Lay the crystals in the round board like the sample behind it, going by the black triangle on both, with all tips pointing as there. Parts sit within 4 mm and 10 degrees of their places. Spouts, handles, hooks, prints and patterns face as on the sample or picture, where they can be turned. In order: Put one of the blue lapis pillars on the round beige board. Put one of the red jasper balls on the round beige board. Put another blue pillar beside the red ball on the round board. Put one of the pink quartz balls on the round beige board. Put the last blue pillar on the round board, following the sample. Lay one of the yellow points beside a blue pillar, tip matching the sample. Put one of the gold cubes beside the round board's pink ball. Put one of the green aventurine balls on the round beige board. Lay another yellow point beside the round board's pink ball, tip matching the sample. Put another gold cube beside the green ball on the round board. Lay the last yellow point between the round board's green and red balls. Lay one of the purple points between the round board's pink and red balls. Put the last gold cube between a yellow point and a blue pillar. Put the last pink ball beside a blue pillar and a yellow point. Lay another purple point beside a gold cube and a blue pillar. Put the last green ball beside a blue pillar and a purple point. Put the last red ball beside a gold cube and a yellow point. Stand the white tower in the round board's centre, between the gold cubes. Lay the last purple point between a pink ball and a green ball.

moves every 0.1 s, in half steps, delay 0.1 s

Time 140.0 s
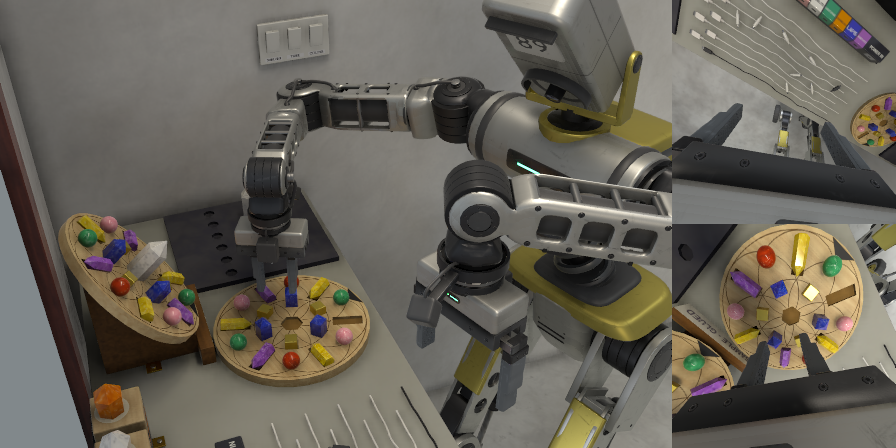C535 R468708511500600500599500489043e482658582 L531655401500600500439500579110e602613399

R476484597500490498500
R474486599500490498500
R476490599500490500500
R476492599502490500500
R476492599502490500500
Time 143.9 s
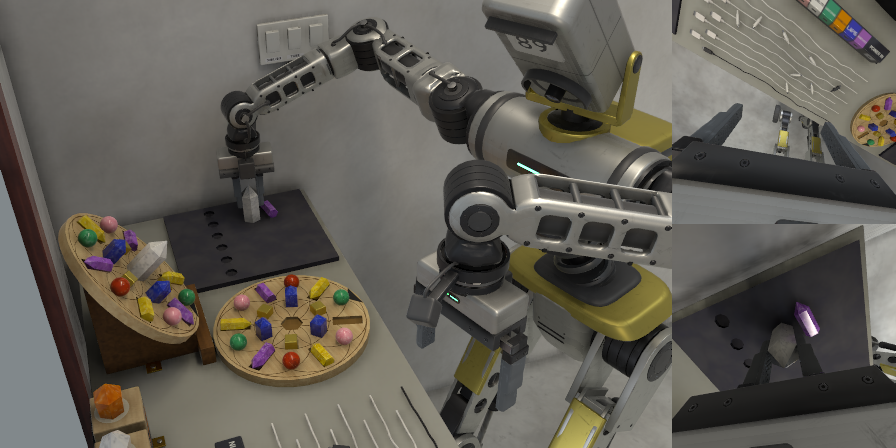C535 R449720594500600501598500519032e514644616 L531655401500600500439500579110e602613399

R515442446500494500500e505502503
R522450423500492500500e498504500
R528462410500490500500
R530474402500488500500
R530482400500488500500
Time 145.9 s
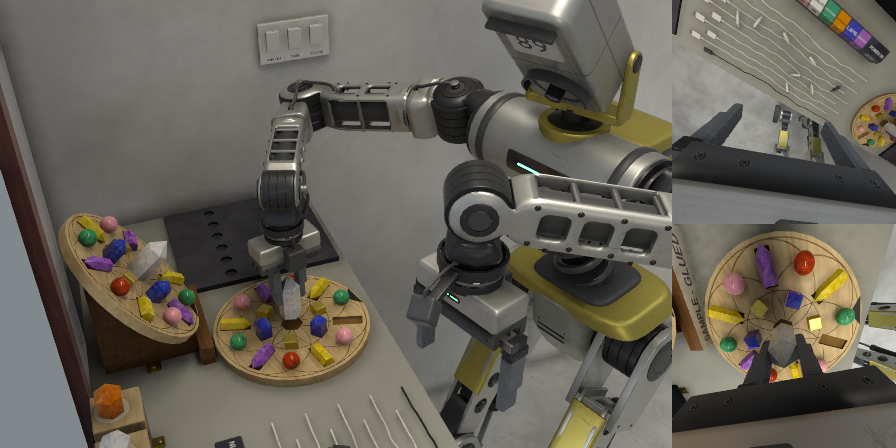C535 R474717508500600501585500553032e481660580 L531655401500600500439500579110e602613399

hold
R500500500
hold
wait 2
R500504500
R500510500
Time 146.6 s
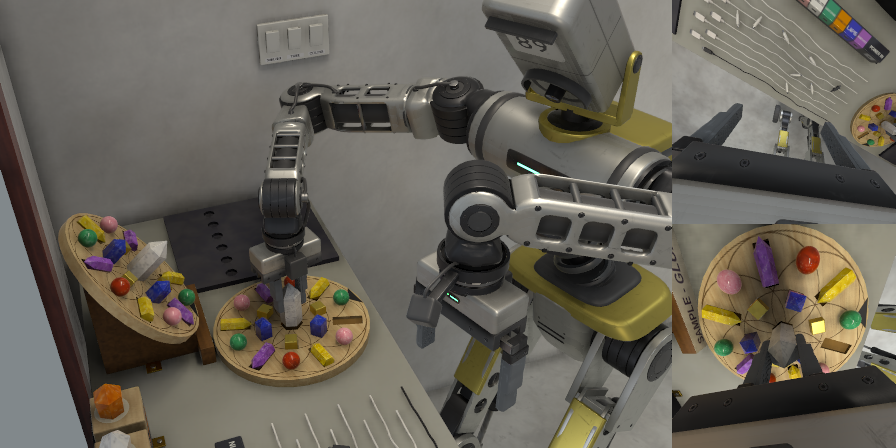C535 R474720508500600500584500554032e482661580 L531655401500600500439500579110e602613399

R500514500
R500512500
R500508500
R500506500
hold
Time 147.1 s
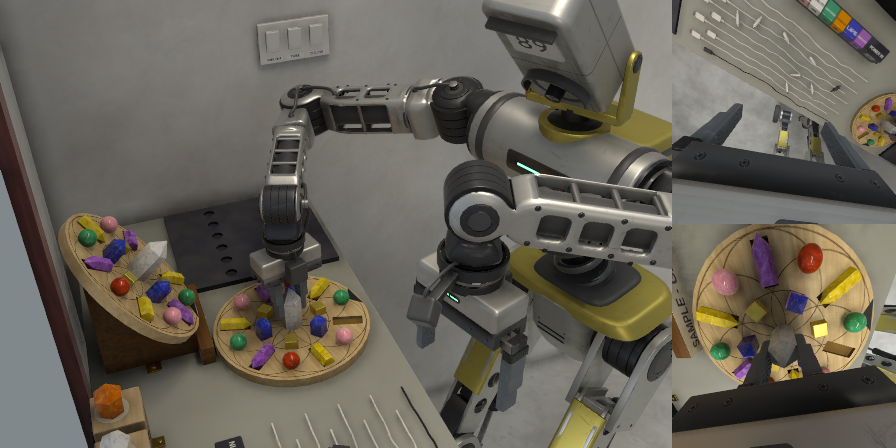C535 R474723508500600500584500554032e482662580 L531655401500600500439500579110e602613399

hold
R500502500500500500510
R500502500500500500508
hold
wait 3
R500490500
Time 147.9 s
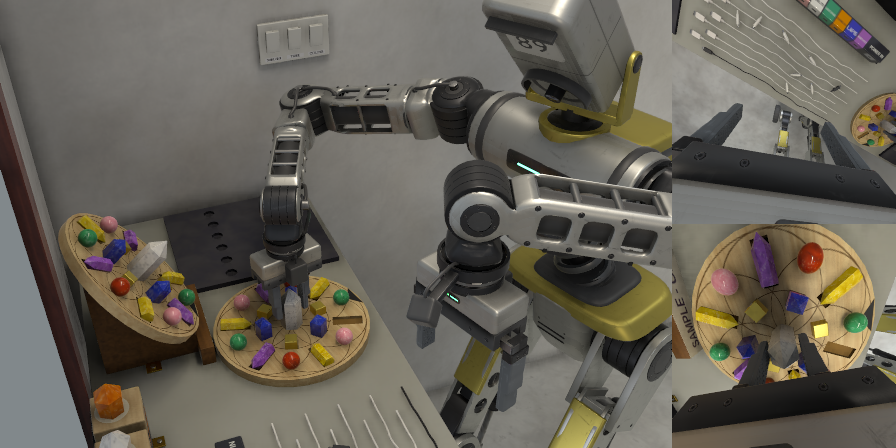C535 R474723508500600500584500554040e482662580 L531655401500600500439500579110e602613399

R500470500
R499446506
R497426516
R492426537
R487442565
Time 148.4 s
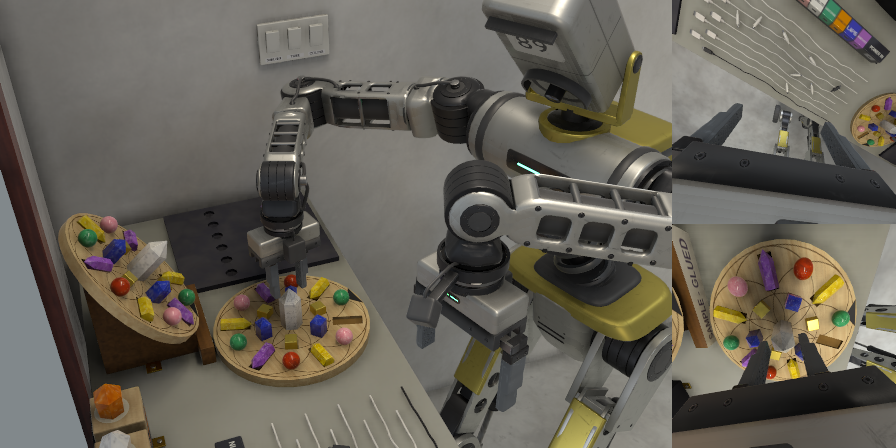C535 R474711511500600500584500554040e482659582 L531655401500600500439500579110e602613399

R484460587500500500493
R482470596500502500500
R482478598
R482488598
R482492598
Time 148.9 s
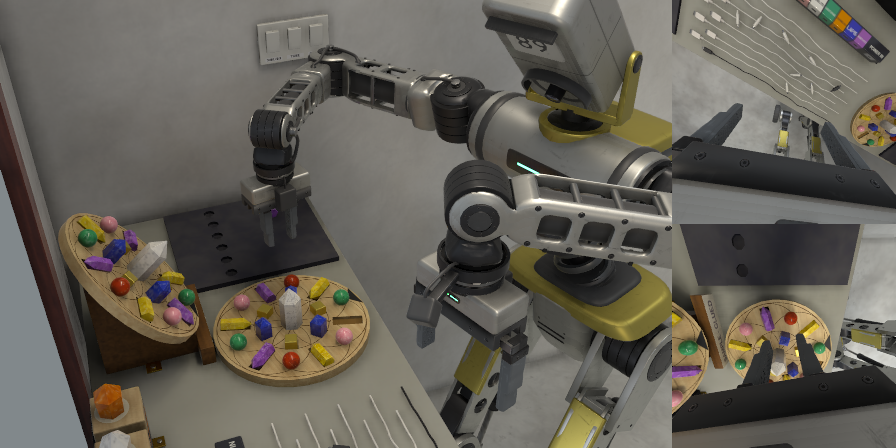C535 R470701535500600500585500553033e494652600 L531655401500600500439500579110e602613399

R482496600502502500500
R482500600
R482504600500502498500
R482508598500502500500e558484534
R482512598500504500500e552490527
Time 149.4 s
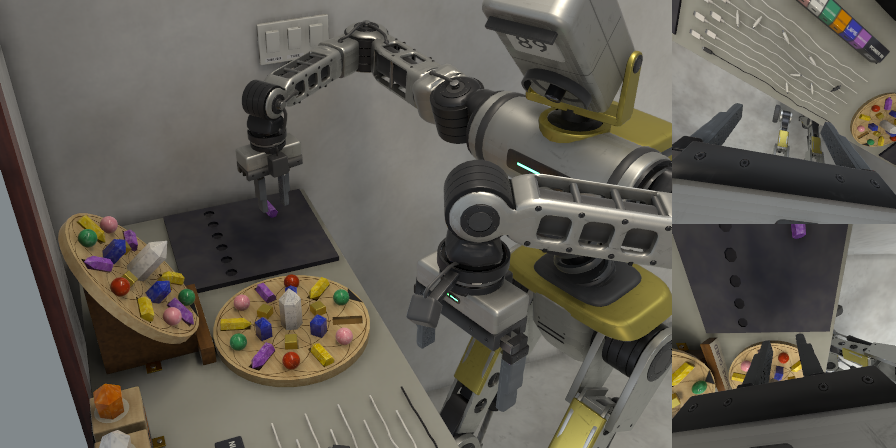C535 R465701561500600500585500552033e511645614 L531655401500600500439500579110e602613399

R480518598e545494521
R482522598e540488516
R483530594502502500500e532490513
R484538591
R484546580
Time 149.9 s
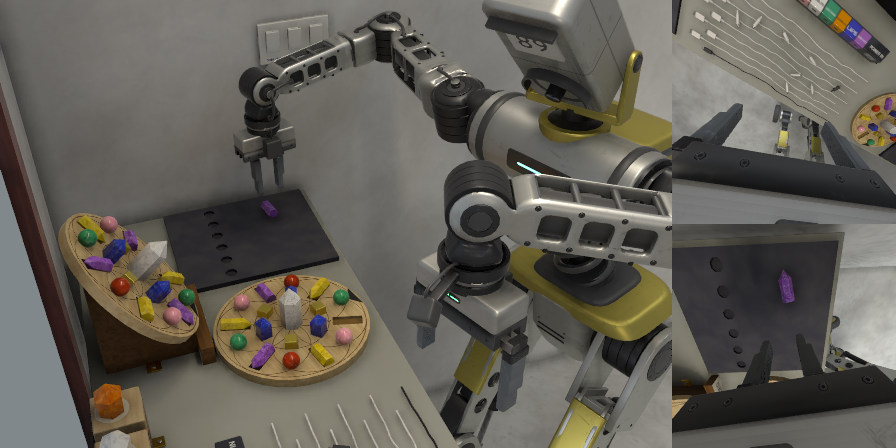C535 R460708587500600500586500550033e523643620 L531655401500600500439500579110e602613399

R488556567500502500500
R493556545
R495546524
R498528508
R500512502
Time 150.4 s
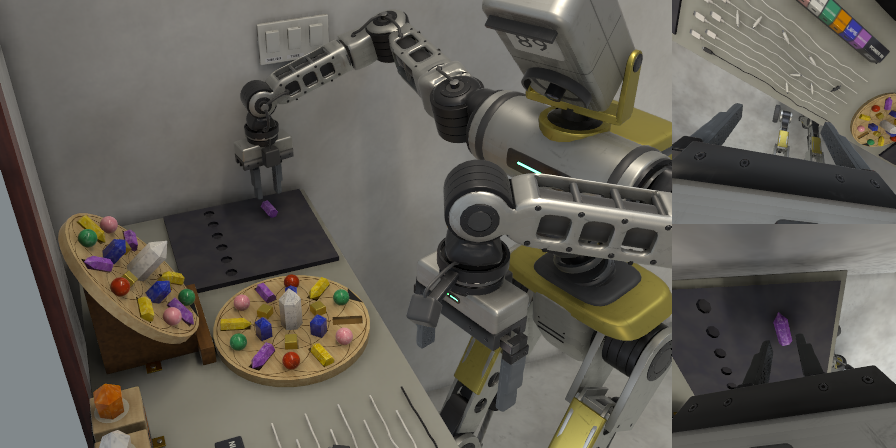C535 R458721600501600500587499549033e523642620 L531655401500600500439500579110e602613399

hold
hold
R498514498500502500500
R498528498
R498534500
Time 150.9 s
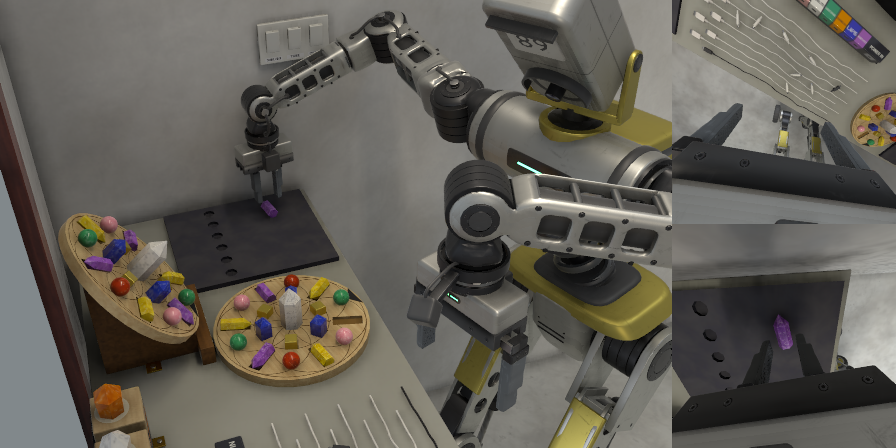C535 R458723600500600500587500549033e522642620 L531655401500600500439500579110e602613399

R498532500
R500524500
R502514500
R500506500
R500502500
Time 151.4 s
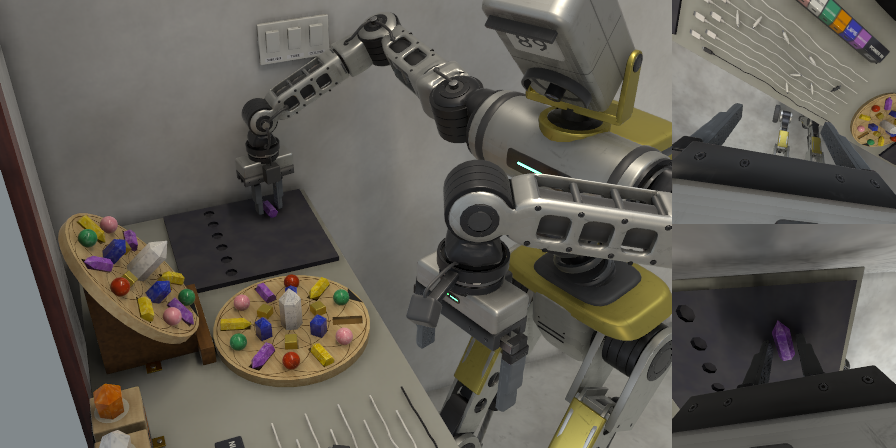C535 R458730600500600500587499549033e520643619 L531655401500600500439500579110e602613399

hold
R500500500500500500467
hold
hold
hold
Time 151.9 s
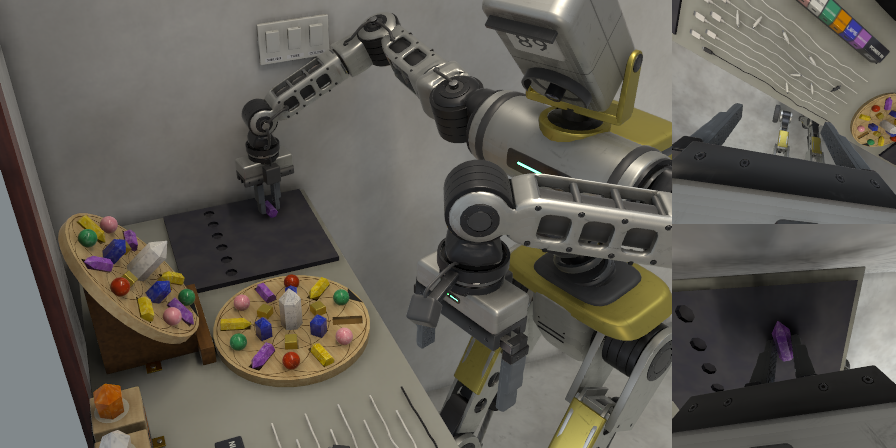C535 R458730600500600500587500549022e520643619 L531655401500600500439500579110e602613399

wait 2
R500480498e509502504
R503460495500502502500e519500508
R511454478502510502500e521496508
R519462459500520500500
R525472446500530498500
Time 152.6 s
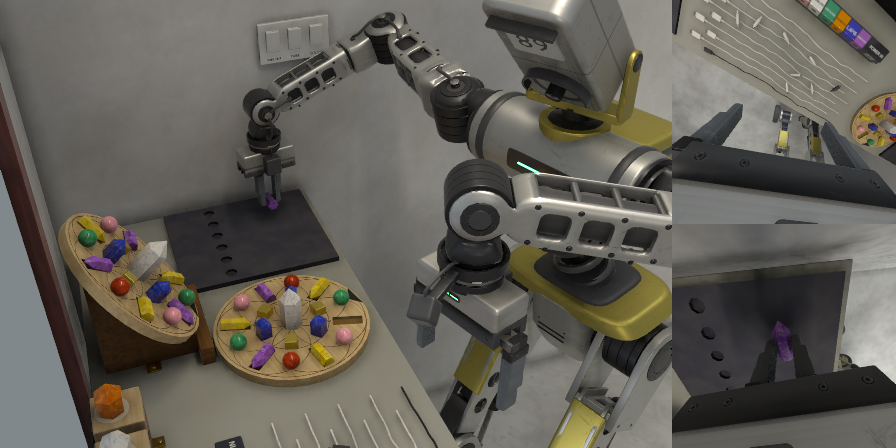C535 R459722596499600501590500544022e523643620 L531655401500600500439500580110e602613399

R528480440500536498500
R529484438500538500500
R527488438500538500500
R527490436500538500500
R529492437498538500500
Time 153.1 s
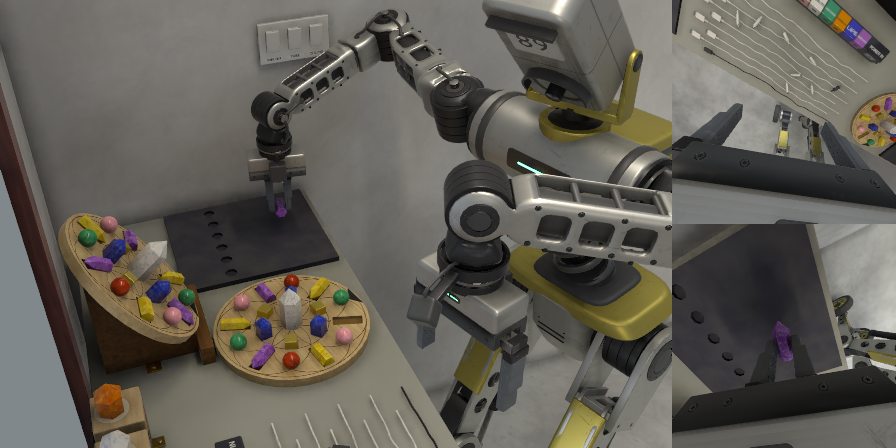C535 R466717580500600501599500513022e523642620 L531655401500600500439500579110e602613399

R529492437498540500500e487510495
R529494438500540500500e483516494
R527496436500540500500e474512489
R529496437500540500500e470508486
R529496437500538500500
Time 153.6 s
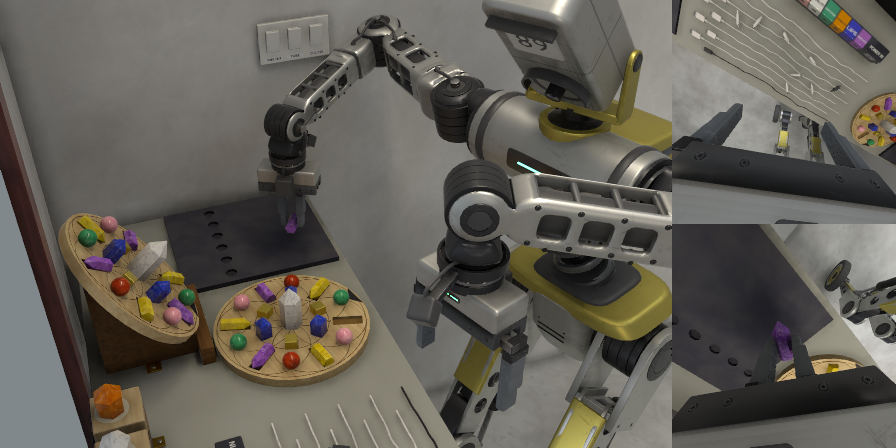C535 R474716563500600501597500477022e519644618 L531655401500600500439500579110e602613399

R529496437500538500500
R529498437498540500500
R529500437498540500500
R529500437500540500500
R527500436500540500500
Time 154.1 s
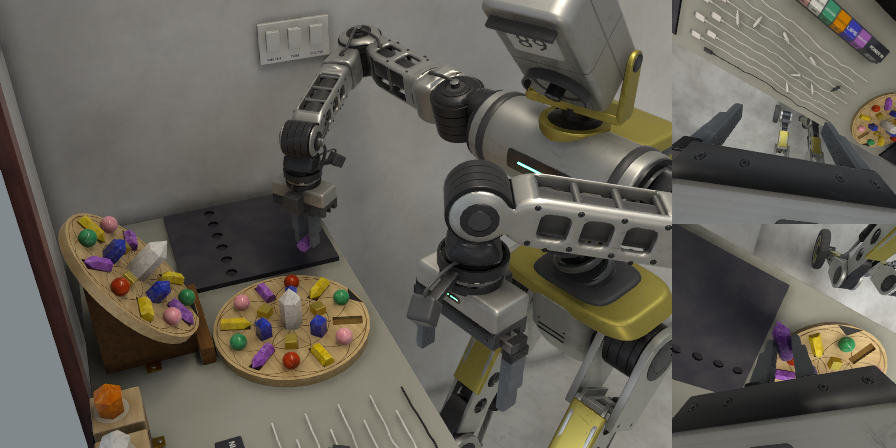C535 R482715547500600500583500444022e509647613 L531655401500600500439500579110e602613399

R527502436500540500500
R529502437500538500500
R529502437500538498500
R529504437498540500500
R529506437500540500500
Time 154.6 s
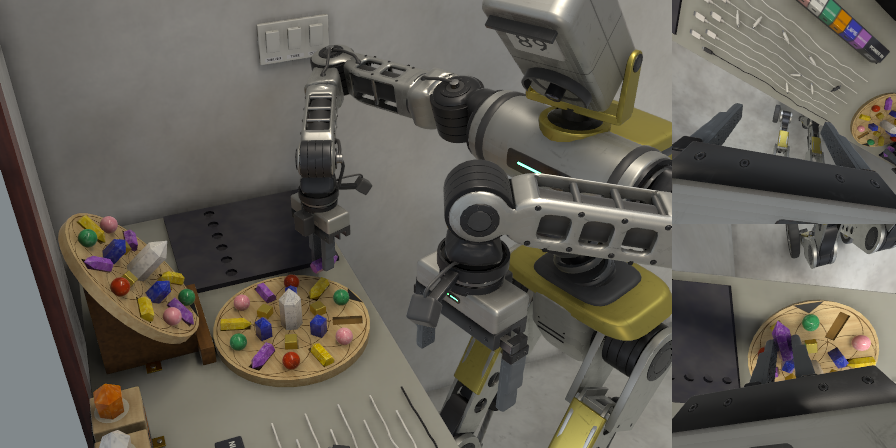C535 R489715530501600500559500419022e496652602 L531655401500600500439500579110e602613399

R529506437500540500500
R527508438500540500500e458520434
R526514440500540500500e463518433
R522526449500538500500
R518538463498538500500
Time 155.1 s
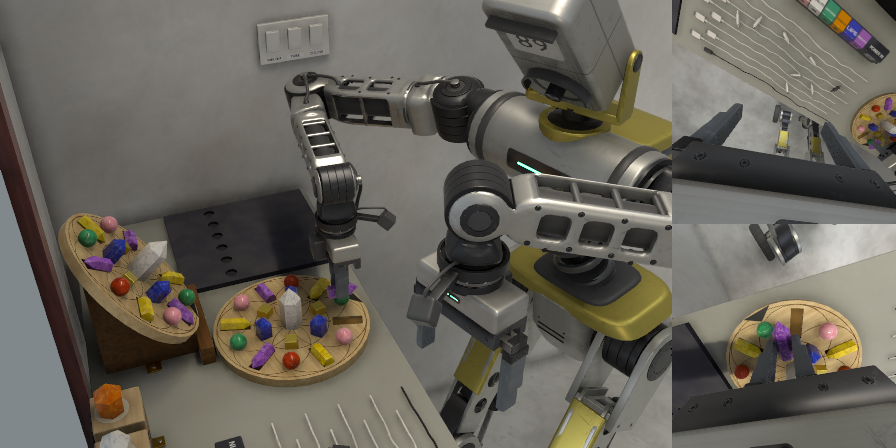C535 R497718513500600500526500403022e484658586 L531655401500600500439500579110e602613399

R510540480498532500500
R504534493500522500500
R500520500500512500500
R500508502
hold
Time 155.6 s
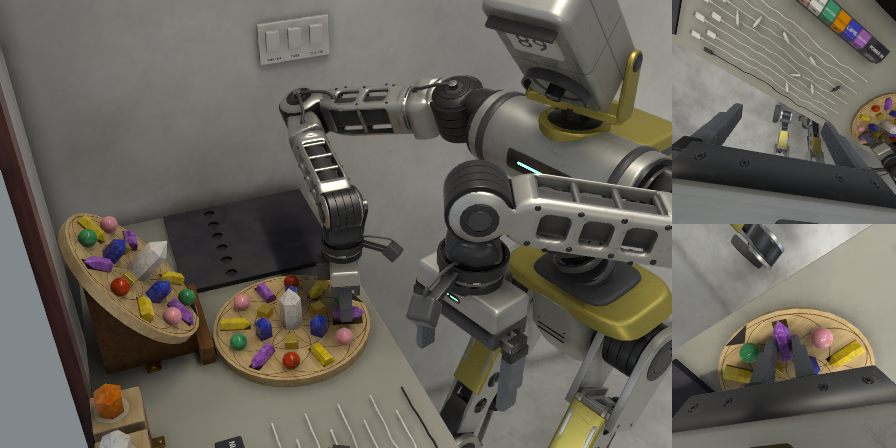C535 R498726509501600500505500400022e482664579 L531655401500600500439500579110e602613399

hold
R500506500
R498512500
R498514500
R500512500
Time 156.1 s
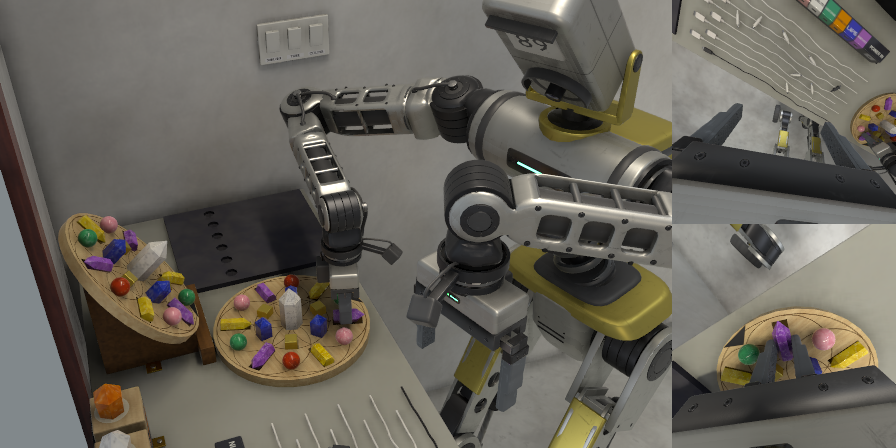C535 R498728510501600500505500400022e482664580 L531655401500600500439500579110e602613399

R500510500
R500506500
hold
hold
R500502502500500500510
R500502502500500500509
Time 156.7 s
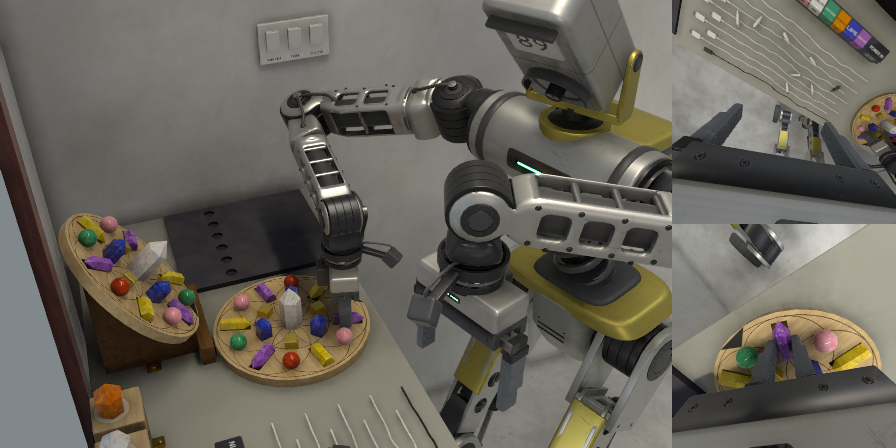C535 R498730510500600499505499400027e482665580 L531655401500600500439500579110e602613399

hold
hold
R500490500
R500470500
R500448498
R498430500
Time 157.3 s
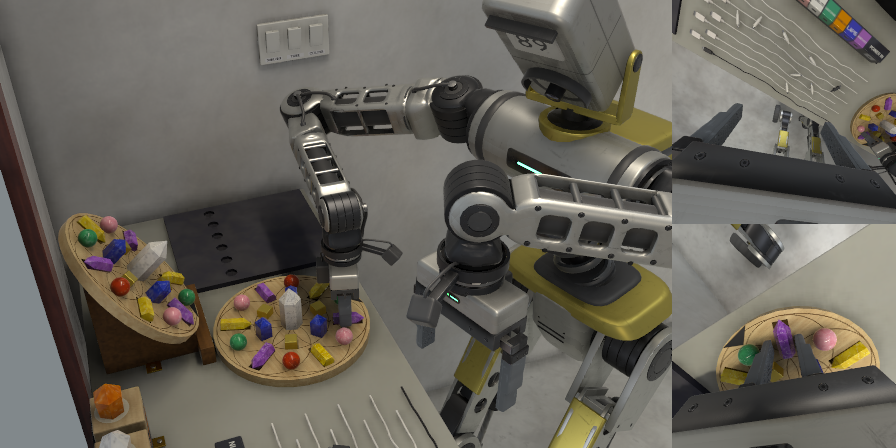C535 R498727510500600499505499400031e482664580 L531655401500600500439500579110e602613399

R496420499500500500540
R492418498500500500540
R486418499502500498540
R482420498502500498539e494468499
R476424497e495466495
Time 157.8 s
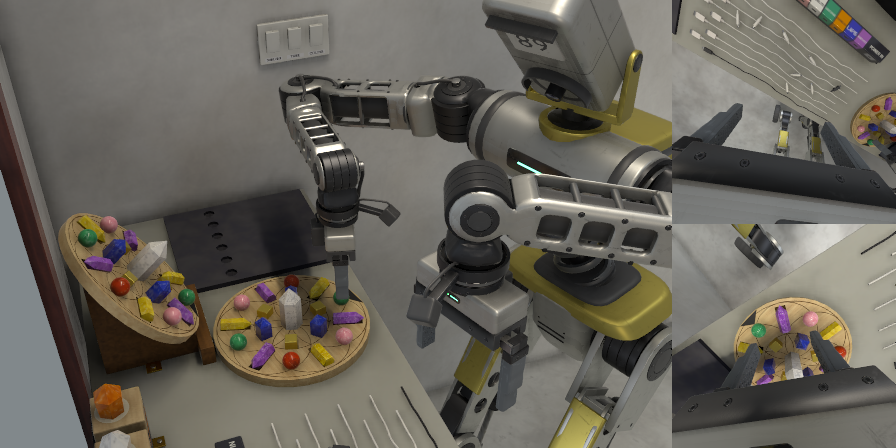C535 R496704510501600500505500400088e481655580 L531655401500600500439500579110e602613399

R466426497
R454436497500500500500
R440450494
R444474497
R458498498
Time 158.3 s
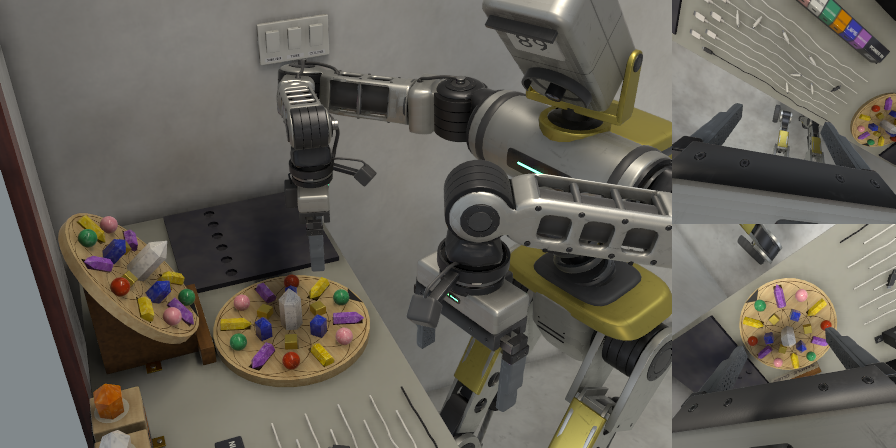C535 R486689509501600500505500400110e480650579 L531655401500600500439500579110e602613399

R476510497
R490508498
hold
hold
hold
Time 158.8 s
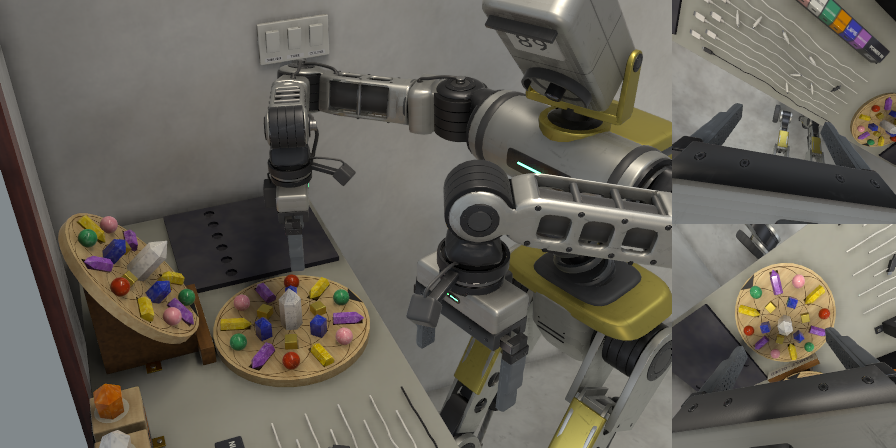C535 R480689508501600500505500400110e480650579 L531655401500600500439500579110e602613399

hold
hold
hold
hold
hold
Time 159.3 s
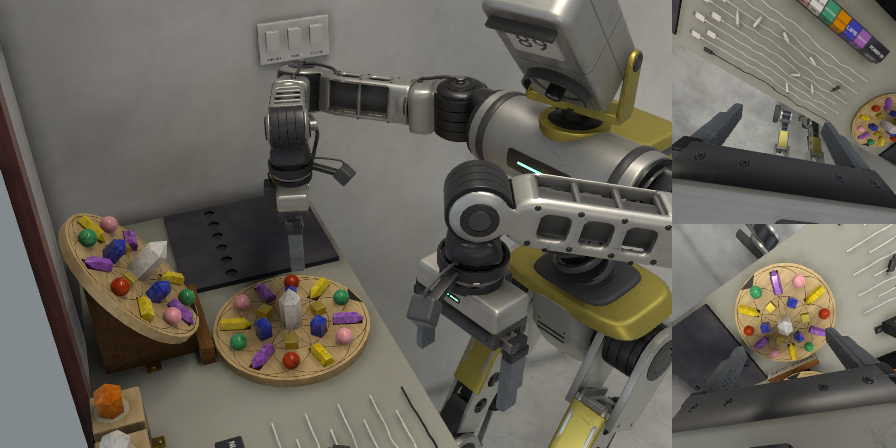C535 R480689508500600500505500400110e480650579 L531655401500600500439500579110e602613399

hold
hold
hold
hold
hold
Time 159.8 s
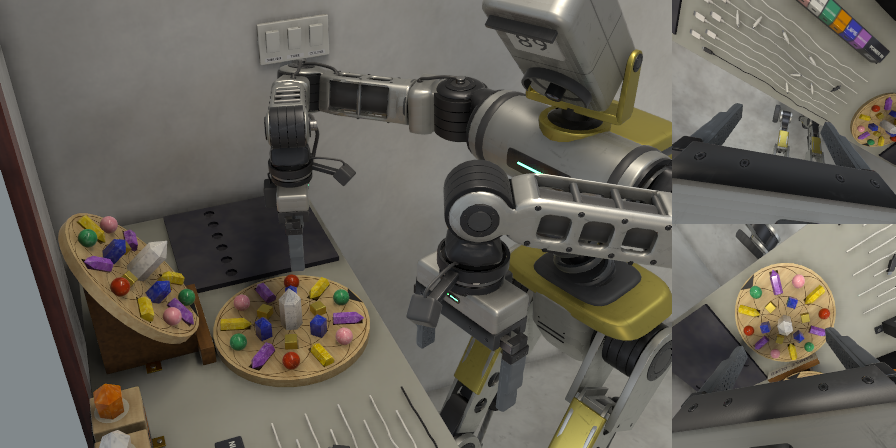C535 R480689508500600500505500400110e480650579 L531655401500600500439500579110e602613399

done
